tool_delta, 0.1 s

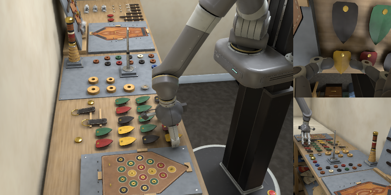R 112 844 913, 15 99 7, -15 -4 99, 34, tips 0 -30 158, 30 119 161, 0 27 160, -30 118 163. Base. Camera 861, 1 59 81, 100 -2 0

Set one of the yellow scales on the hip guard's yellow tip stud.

R500500498500500500496t500502499i500497502m500498499r500502498 B500500500
